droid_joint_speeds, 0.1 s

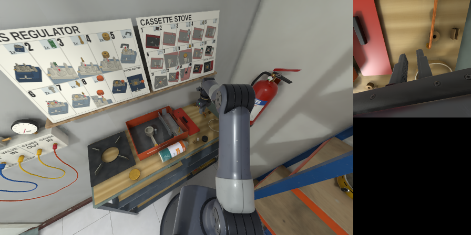R joints -13 56 53 0 71 138, 639 130 896, 0 0 -100, 82 -57 0, 19. Torso joints 473. Base. Camera 18 172 1497, 65 15 -75, 23 -97 0

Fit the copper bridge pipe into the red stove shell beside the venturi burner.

[0.10, 0.22, -0.32, 0.01, 0.17, 0.47, 0.82, 0.000, 0.000, 0.000, 0.00]
